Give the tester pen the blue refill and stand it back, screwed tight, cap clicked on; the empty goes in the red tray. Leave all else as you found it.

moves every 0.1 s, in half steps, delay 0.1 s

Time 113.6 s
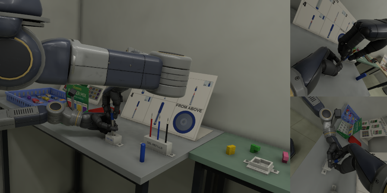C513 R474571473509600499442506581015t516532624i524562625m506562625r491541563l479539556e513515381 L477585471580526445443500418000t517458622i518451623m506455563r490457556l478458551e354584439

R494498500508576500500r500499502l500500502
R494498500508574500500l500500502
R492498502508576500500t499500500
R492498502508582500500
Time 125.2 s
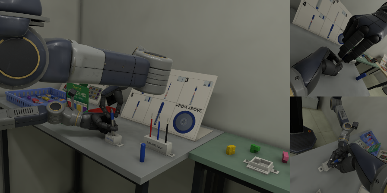C513 R474571473510600500404509524011t514535624i523561625m505562625r490543556l478542551e503520397 L477585471579526445443500418000t518458622i518452623m506455563r490457556l478458551e354584439

R494496498510600499500i500501500m501500500r500499504l500499503e542484425
R492496502510590499500r500497505
R492498502510580499500t500499501i500501500r500499506l501499505e518458465
R492498500508576502500m500501501e511462481
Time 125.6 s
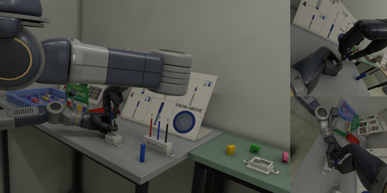C513 R474571473510600500449505586014t515532624i523562625m506561625r490540562l478540555e513514380 L477585471580526445443500418000t518458622i518451623m506455563r490457556l478458551e354585439

R492498500508576502500r500501503l501499504e504480496
R494498500508576500500r500500502l500500502e495480512
R492500500508578500500l500500501
R494500502508582500500
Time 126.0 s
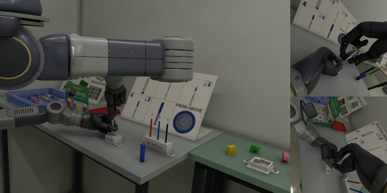C513 R474571472509600500504500600015t515532625i523562625m506562626r490540565l479540559e513509382 L477585471579526445443500418000t518458622i518451623m506455563r490457556l478458551e354584439

R494498504508588500500e473500556
R494498504508598500500
R494498502510606497500e447512585
R494498502510608497500e435514588
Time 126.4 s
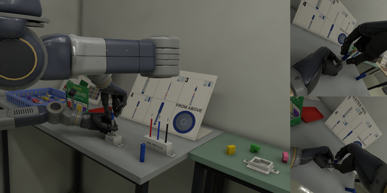C513 R474570473509600501568493573015t515532625i523562625m506562626r490540566l479540559e504511397 L477585471579526445443500418000t518458622i518451623m506455563r490457556l478458551e354584439

R494498502508610500500
R494500500508610500500e422518577
R494502498506608500500e420486569 Le498500498
R494502498506608500500e418464561
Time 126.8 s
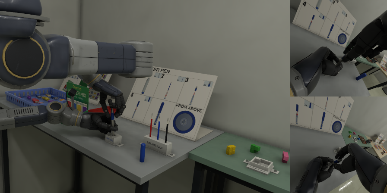C513 R474570473509600501599491510015t515532625i523562625m506562626r490540566l479540559e493514409 L477585471579526445443500418000t518458622i518452623m506455563r490457556l478458551e354584439

R494498500508610498500e413458553
R494496502510608497500e419480545
R494496504510596499500e430494534
R496498502506558500500
